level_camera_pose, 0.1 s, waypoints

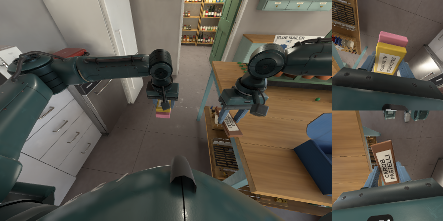R 227 313 259, 0 100 0, -100 0 -3, 47. L -8 333 356, 3 96 26, -99 1 11, 58. Base. Head 6 46. Camera 471, 0 72 70, 100 0 0
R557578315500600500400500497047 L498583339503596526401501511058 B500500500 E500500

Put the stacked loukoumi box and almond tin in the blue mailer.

R557578315500600500400500495042 L498583339503596526401500511052 B475482529 E502500
